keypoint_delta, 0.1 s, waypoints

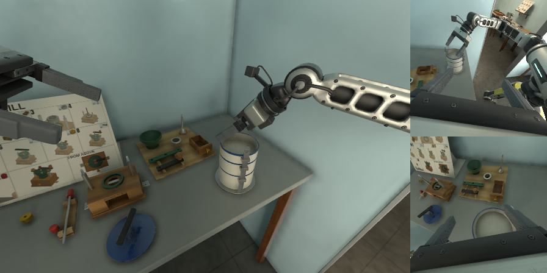R 72 245 411, -59 72 36, 52 1 85, 110. L -175 93 206, 87 47 14, 16 0 -99, 110. Base. Head -4 34. Camera 468, 0 56 83, 100 0 0

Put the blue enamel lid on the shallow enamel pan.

R462514473498499480484500498 L500500500 B500500500
